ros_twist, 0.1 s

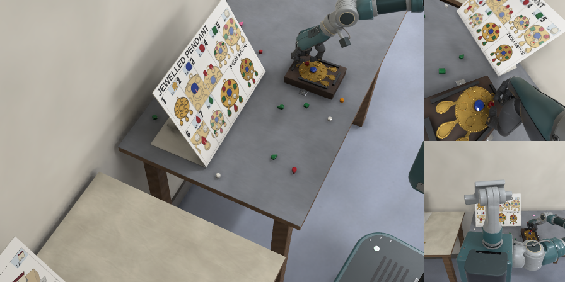R 573 -269 41, -1 -1 -100, 80 60 -1, 6, tips 17 31 106, 18 62 107, 7 43 71, -10 41 61, -22 40 55. Base. Camera 42 974 1471, 35 -46 -81, -83 -56 -3

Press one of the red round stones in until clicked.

twist: {linear: {x: 0.000, y: 0.000, z: 0.000}, angular: {x: 0.00, y: 0.00, z: 0.00}}
gripper: {position: 0.000}
thumb: {thumb_x: 0.000, thumb_y: 0.017, thumb_z: 0.000}
index: {index_x: -0.001, index_y: -0.014, index_z: 0.001}
middle: {middle_x: 0.000, middle_y: 0.000, middle_z: 0.000}
ring: {ring_x: 0.000, ring_y: 0.000, ring_z: 0.000}
little: {little_x: 0.000, little_y: 0.000, little_z: 0.000}
cmd_vel: {linear: {x: 0.000, y: 0.000}, angular: {z: 0.00}}
